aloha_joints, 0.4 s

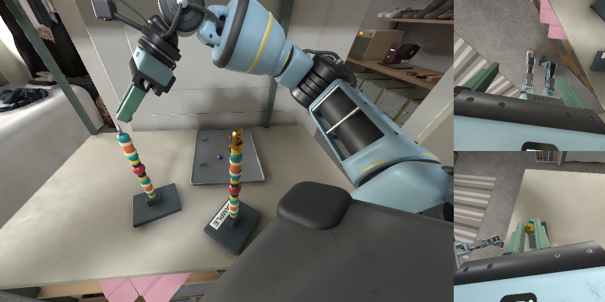R joints 129 45 -73 98 -65 72 -17, 532 -110 318, 18 66 -73, 96 -26 0, 18. L joints 153 48 -85 128 128 -99 84, 318 180 287, 0 0 -100, 0 -100 0, 110. Torso joints 395. Base. Head -43 40. Camera 181 -58 467, 56 -52 -65, -68 -73 0
[2.677, 0.831, -1.490, 2.234, 2.242, -1.721, 1.472, 1.00, 2.253, 0.778, -1.279, 1.707, -1.138, 1.253, -0.301, 0.17, 0.395, 0.000, 0.000, 0.000, -0.747, 0.704]

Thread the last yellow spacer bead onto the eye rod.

[2.678, 0.830, -1.490, 2.234, 2.242, -1.720, 1.473, 1.00, 2.244, 0.742, -1.288, 1.697, -1.162, 1.232, -0.285, 0.12, 0.395, 0.000, 0.000, 0.000, -0.744, 0.704]
